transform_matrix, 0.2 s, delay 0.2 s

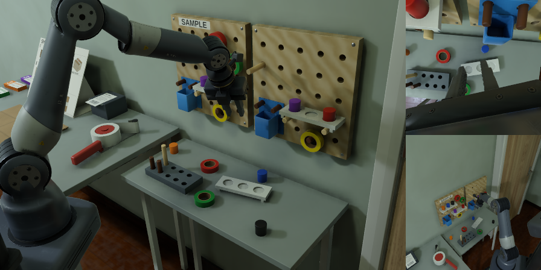R 440 -437 273, 38 -16 -91, -19 -98 10, 28. Camera -618 -588 793, 85 20 -48, 19 -98 -8
matrix: 0.906 -0.186 0.380 0.440 -0.132 -0.978 -0.164 -0.437 0.402 0.098 -0.910 0.273; gripper: 0.028

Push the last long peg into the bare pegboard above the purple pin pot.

matrix: 0.964 -0.043 0.264 0.469 -0.020 -0.996 -0.089 -0.353 0.267 0.080 -0.960 0.228
